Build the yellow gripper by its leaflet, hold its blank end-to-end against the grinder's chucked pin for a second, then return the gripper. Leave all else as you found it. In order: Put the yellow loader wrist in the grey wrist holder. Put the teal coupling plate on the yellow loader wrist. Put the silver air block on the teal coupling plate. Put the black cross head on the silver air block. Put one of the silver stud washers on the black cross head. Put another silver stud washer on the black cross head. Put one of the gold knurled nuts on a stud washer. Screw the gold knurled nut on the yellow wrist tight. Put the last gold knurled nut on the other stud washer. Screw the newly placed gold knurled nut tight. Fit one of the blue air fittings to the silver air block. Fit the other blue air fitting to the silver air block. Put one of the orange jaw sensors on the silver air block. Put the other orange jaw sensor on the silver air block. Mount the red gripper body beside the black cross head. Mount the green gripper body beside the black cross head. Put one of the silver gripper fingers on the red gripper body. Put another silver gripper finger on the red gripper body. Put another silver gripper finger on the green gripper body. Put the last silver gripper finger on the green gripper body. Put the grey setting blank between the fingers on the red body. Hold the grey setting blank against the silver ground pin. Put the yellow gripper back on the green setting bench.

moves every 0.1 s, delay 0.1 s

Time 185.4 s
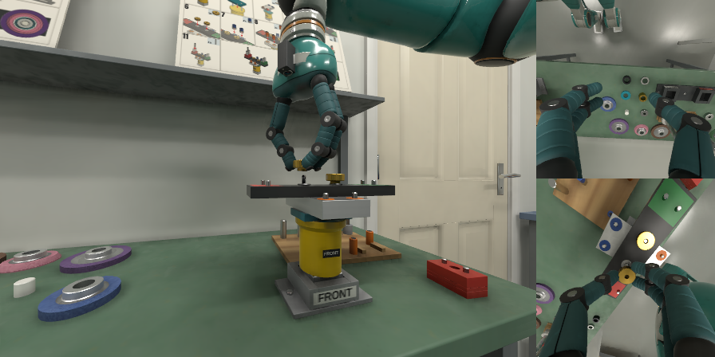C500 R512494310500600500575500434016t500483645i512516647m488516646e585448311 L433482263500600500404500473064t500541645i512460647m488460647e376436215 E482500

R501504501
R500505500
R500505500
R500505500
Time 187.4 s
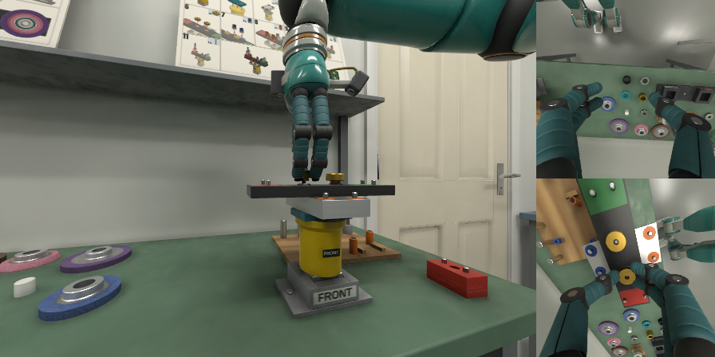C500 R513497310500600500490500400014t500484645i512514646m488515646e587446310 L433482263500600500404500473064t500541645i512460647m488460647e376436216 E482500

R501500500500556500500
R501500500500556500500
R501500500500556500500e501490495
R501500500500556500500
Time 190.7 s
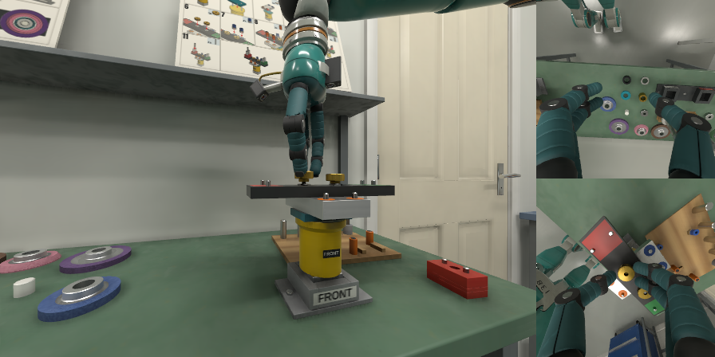C500 R513496309500600500531500595024t500478644i512519646m488520646e587433303 L433482263500600500404500473064t500541645i512460647m488460647e376436215 E482500

R501501500500447500500i500503501
R501500500500447500500t500499500i500502500m500501500
R501501500500447500500t500499500e501507503
R501500501500448500500
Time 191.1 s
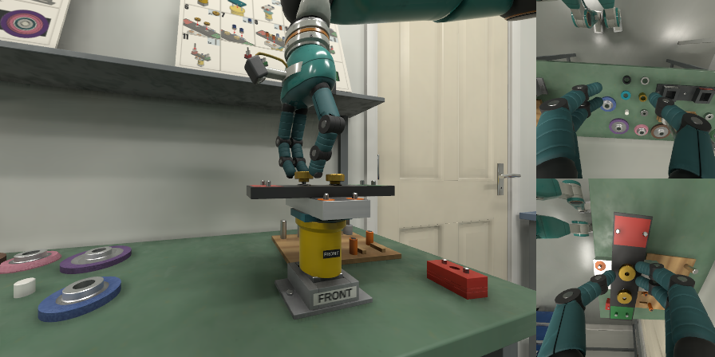C500 R513496309500600500446500584027t500477645i512522647m488522647e588437305 L433482263500600500404500473064t500541645i512460647m488460647e376436215 E482500

R501500501500447500500
R500500501501447500500e499507504
R500500501501447500500
R500500501500448500500
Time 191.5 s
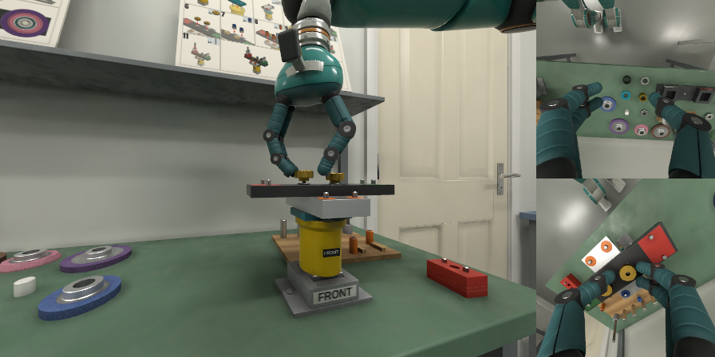C500 R514496310500600500405500530028t500477645i512522647m488522646e588439307 L433482263500600500404500473064t500541645i512460647m488460647e376436215 E482500

R500501501500448499500e499507504
R499500501500447499500
R499500501500447500500e500506503
R500500501500447500500
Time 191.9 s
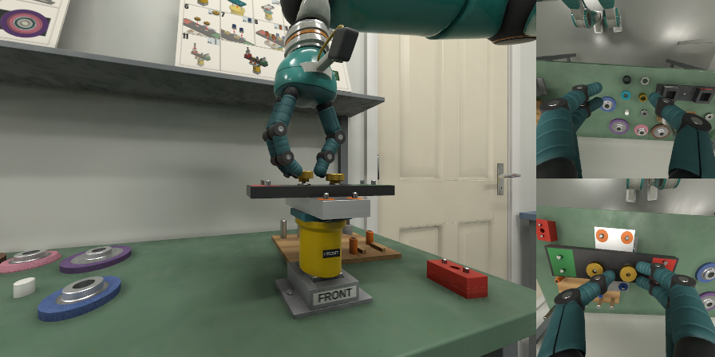C500 R514496310501600500411500454028t500477645i512522647m488522646e587442308 L433482263500600500404500473064t500541645i512460647m488460647e376436215 E482500

R500500500500447500500e499506503
R499500500500447500500
R499500500501447500500
R498500500501447500500e499506503
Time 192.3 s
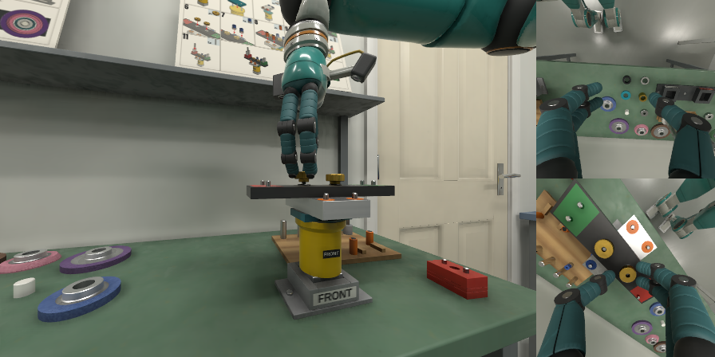C500 R513496310500600500470500405028t500477645i512522647m488522646e587445310 L433482263500600500404500473064t500541645i512460647m488460647e376436215 E482500

R498500500500447500500
R499500500500448500500
R499502499500447500500e499507503
R499503499500447500500
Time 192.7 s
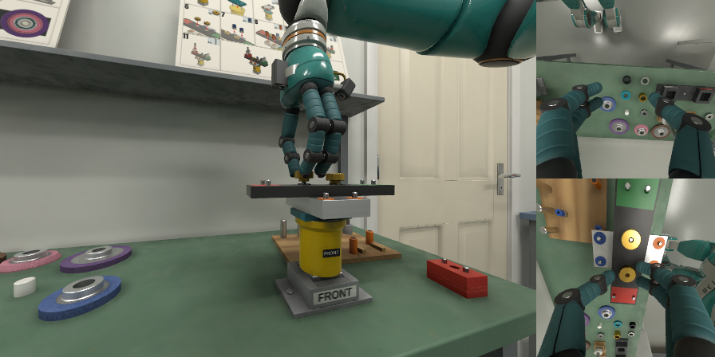C500 R513496310500600500554500416028t500477645i512522647m488522646e586449312 L433482263500600500404500473064t500541645i512460647m488460647e376436215 E482500

R499503499500447500500
R500503499501451500500e500506502
R500502499501469500500
R500500500500489500500
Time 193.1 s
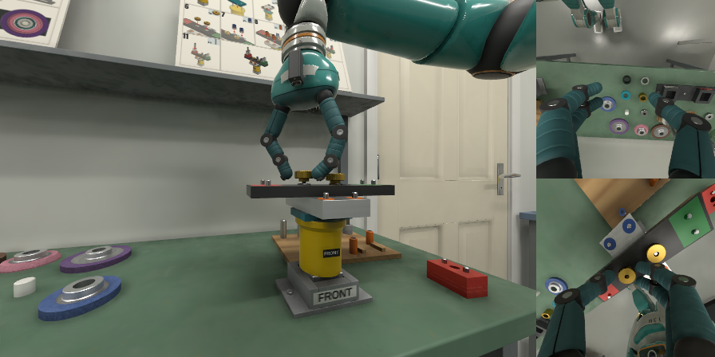C500 R512497310500600500595500468028t500477645i512522647m488522646e586452313 L433482263500600500404500473064t500541645i512460647m488460647e376436215 E482500

hold
hold
hold
Rt500504500i500495500m500496500
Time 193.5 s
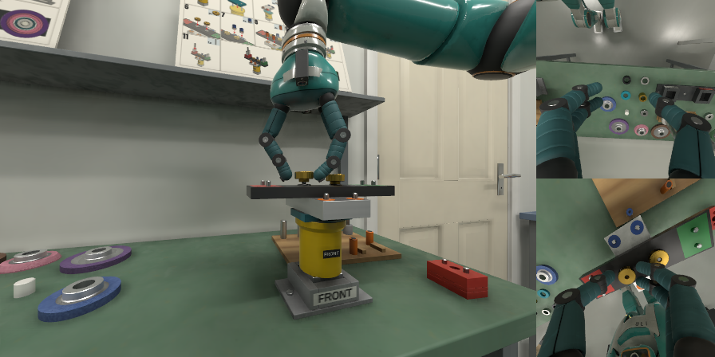C500 R512498310500600500597500478028t500477645i512522646m488522646e586452313 L433482263500600500404500473064t500541645i512460647m488460647e376436215 E482500

hold
R500501500t500504500i500495500m500496500
Rt500504500i500495500m500496500
Rt500504500i500495500m500496500
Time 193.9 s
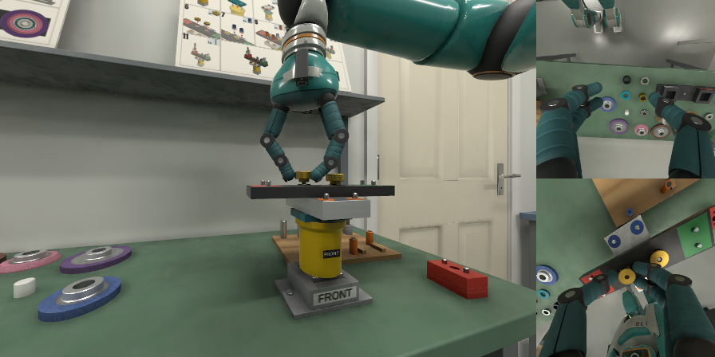C500 R512498310500600500597500477020t500481645i512518647m488518646e586452313 L433482263500600500404500473064t500541645i512460647m488460647e376436215 E482500

Rt500499500i500500499m500496500
Rt500508497i500494498m500494498
Rt500519491i500485494m500487494
Rt500524489i500482493m500483493
Rt500519491i500485494m500486494
Rt500519491i500485494m500485494
Rt500520491
R500500500500508500500i500484494
R500500500500529500500t500521490m500484493
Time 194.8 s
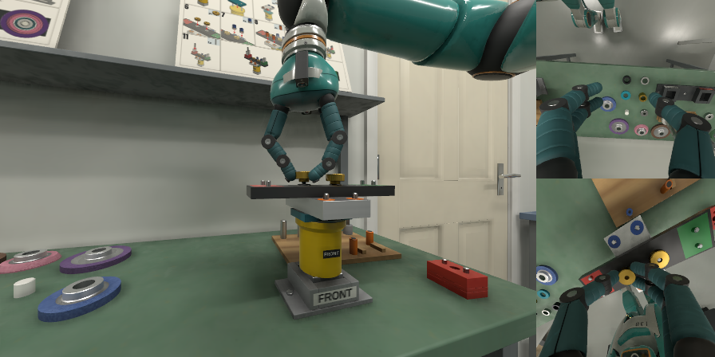C500 R512498310500600500597500477014t500484645i512515646m488515646e586452313 L433482263500600500404500473064t500541645i512460647m488460647e376436215 E482500

R501500501500547500500i500483493
R501500501500555501500t500522490m500483493e503492496
R501500501500556501500t500524488i500481492m500481492
R501500501500555500500t500527486i500479491m500479491e503491496
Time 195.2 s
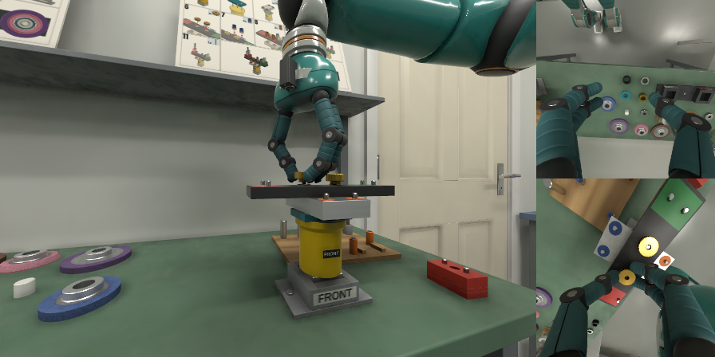C500 R513498310500600500568500427014t500484645i512514646m488516646e586450312 L433482263500600500404500473064t500541645i512460647m488460647e376436215 E482500

R501500501499555500500
R501499500500556500500t500526486
R501500500500556500500m500478490e502491496
R501500500500555501500
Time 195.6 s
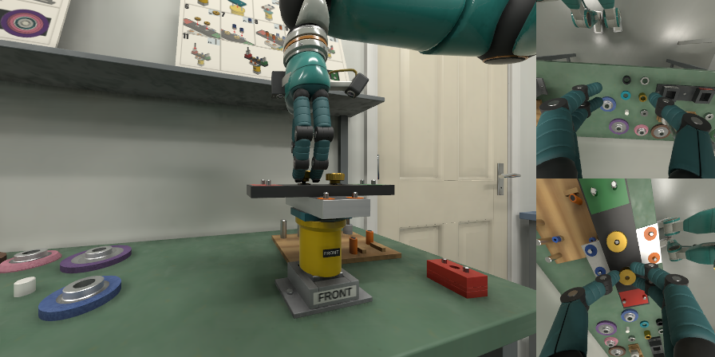C500 R513498310500600500493500400013t500484644i512514646m488516646e587447311 L433482263500600500404500473064t500541645i512460647m488460647e376436215 E482500

R501500500500555501500
R501500500500556500500e502492496
R501500500500556500500
R501500499500555500500
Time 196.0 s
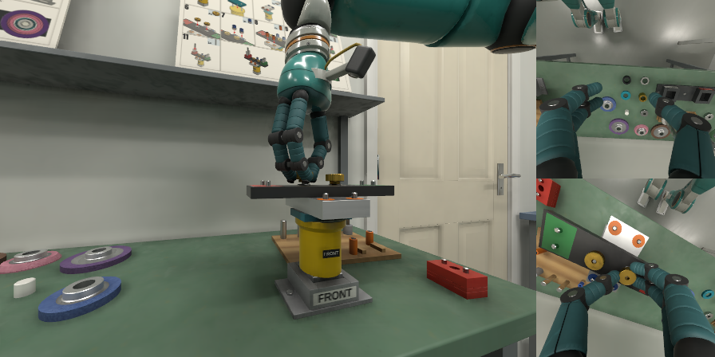C500 R513498310500600501416500446013t500485644i512514646m488516646e588443308 L433482263500600500404500473064t500541645i512460647m488460647e376436216 E482500

R501500499499555500500e499491496
R501500500499555500500
R500500500500555500500
R500500499500556500500
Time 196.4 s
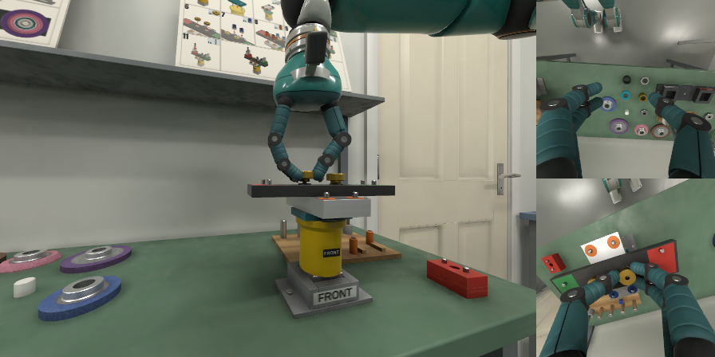C500 R514498310500600500401500514013t500485644i512514646m488516646e588440307 L433482263500600500404500473064t500541645i512460647m488460647e376436215 E482500

R500500499500555500500e499491496
R500500500500555500500
R499500500500555500500
R499500500500556501500e499492496
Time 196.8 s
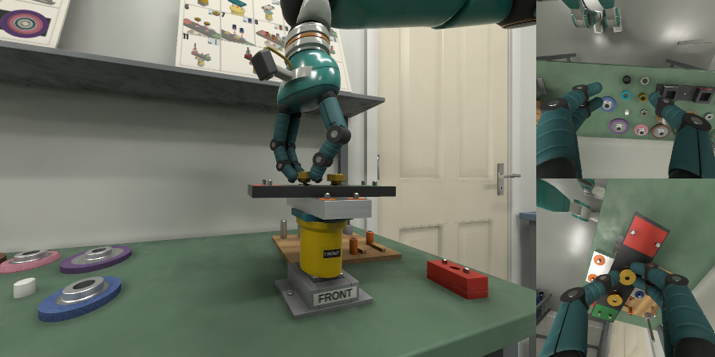C500 R513498309500600501443500582013t500484644i512514646m488516646e588437306 L433482262500600500404500473064t500541645i512460647m488460647e376436215 E482500

R499500500500556501500
R499500500499556500500
R499500501499555500500e498491496
R499500501500555500500
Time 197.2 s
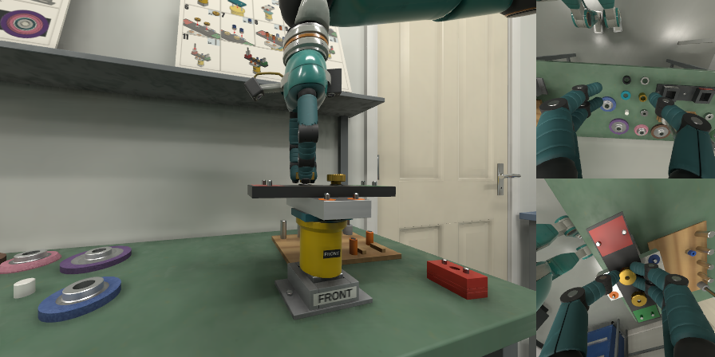C500 R513498309500600500522500597013t500485644i512514646m488516646e587435305 L433482262500600500404500473064t500541645i512460647m488460647e376436215 E482500

R500500501500555501500
R500500501500555501500e499492495
R500500501500547500500
R500500500500526500500
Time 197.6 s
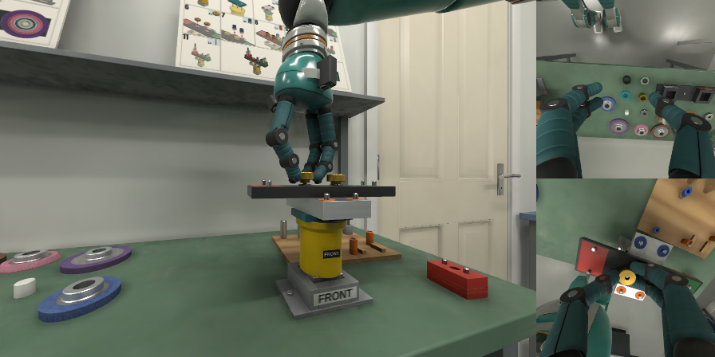C500 R512498310500600500586500551013t500484644i512514646m488516646e586431303 L433482263500600500404500473064t500541645i512460647m488460647e376436215 E482500

hold
R501500500500501500500
hold
R500499500t500516493i500487495m500486495
